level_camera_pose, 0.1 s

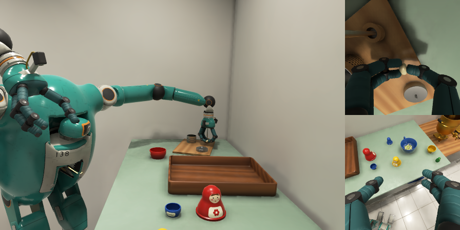R -246 100 502, 67 71 -21, -31 1 -95, 79, tips 0 -49 145, 12 47 147, -12 47 147. L 210 370 1338, 1 100 0, 66 0 -75, 7, tips 0 15 129, 12 -9 130, -12 -9 131. Base. Camera 404, 0 16 99, 100 -2 0
R439525375567571479469501405079t500500500i500500500m500500500 L552592585501600500566500425007t500500500i500500500m500500500 B500500500

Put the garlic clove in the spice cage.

R439525375567571479469501405080 L549584588508600505564499423000t500498499i500501500m500502499
